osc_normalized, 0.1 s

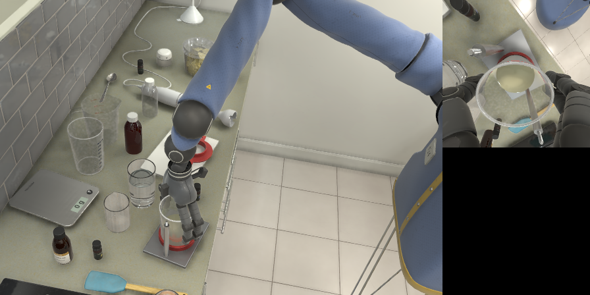R 745 56 998, 0 0 -100, -70 72 0, 114, tips 0 -69 176, 15 67 178, -15 67 178. Base. Camera 559 892 2022, 8 -75 -66, -98 -18 8

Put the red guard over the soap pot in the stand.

[0.002, -0.002, 0.072, 0.000, 0.000, 0.000, -0.51, 0.000, 0.000, 0.000, 0.000, 0.000, 0.000, 0.000, 0.000, 0.000, 0.000, 0.000, 0.000]
